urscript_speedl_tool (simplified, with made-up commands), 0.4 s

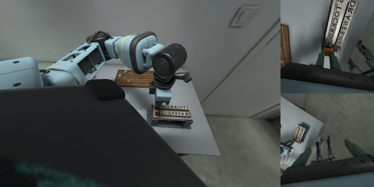R 315 86 -15, 0 100 0, 65 0 -76, 110. L 78 349 228, 0 100 0, -6 0 -100, 17. Base. Head 50 51. Camera 480, 0 78 63, 100 0 0

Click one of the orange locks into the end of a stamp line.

right: speedl(in_tool([0.000, 0.000, 0.000, 0.00, 0.00, 0.00]), a=5)
right: rq_move(0)
left: speedl(in_tool([0.003, 0.004, 0.028, 0.00, 0.00, 0.00]), a=5)
left: rq_move(255)
set_base([0.000, 0.000, 0.000])
set_head([0.00, 0.00])
